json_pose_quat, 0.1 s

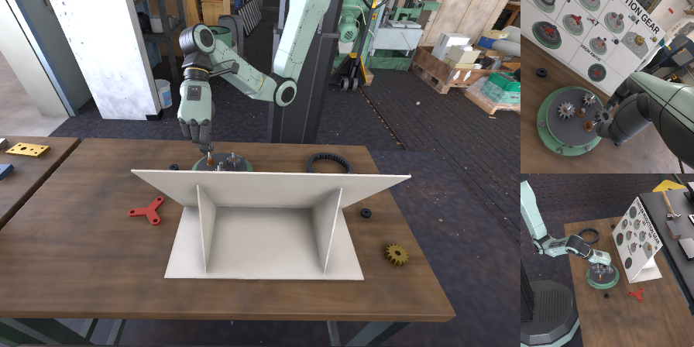R 457 -279 101, 1 -1 -100, 100 8 1, 19, tips 20 29 148, 20 81 150, 8 54 76, -14 51 67. Base. Camera 1006 -88 511, -74 -5 -68, -9 99 4
{"arm": {"position": [0.457, -0.279, 0.101], "rotation": [0.005, 0.678, 0.735, -0.001], "gripper": 0.019, "thumb": [0.020, 0.029, 0.148], "index": [0.020, 0.081, 0.150], "middle": [0.008, 0.054, 0.076], "ring": [-0.014, 0.051, 0.067]}, "base": [0.000, 0.000, 0.000]}

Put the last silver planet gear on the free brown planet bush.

{"arm": {"position": [0.450, -0.275, 0.096], "rotation": [-0.003, 0.675, 0.738, -0.002], "gripper": 0.004, "thumb": [0.022, 0.044, 0.145], "index": [0.023, 0.066, 0.146], "ring": [-0.014, 0.051, 0.068]}}
